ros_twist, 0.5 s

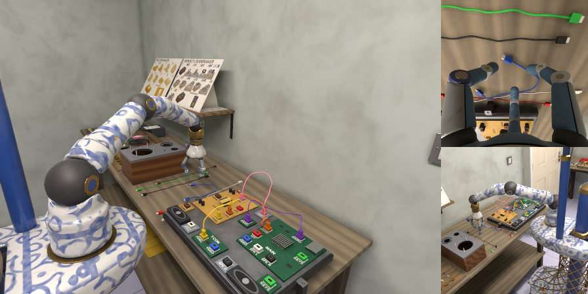R 593 307 70, 0 0 -100, 87 -50 0, 53, tips 0 -40 147, 27 16 146, -28 16 146. Base. Camera 17 -637 588, 57 75 -33, 80 -60 2

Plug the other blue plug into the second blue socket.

twist: {linear: {x: 0.000, y: 0.001, z: -0.036}, angular: {x: 0.00, y: 0.00, z: 0.00}}
gripper: {position: 0.053}
thumb: {thumb_x: 0.000, thumb_y: 0.000, thumb_z: 0.000}
index: {index_x: 0.000, index_y: 0.000, index_z: 0.000}
middle: {middle_x: 0.000, middle_y: 0.000, middle_z: 0.000}
cmd_vel: {linear: {x: 0.000, y: 0.000}, angular: {z: 0.000}}
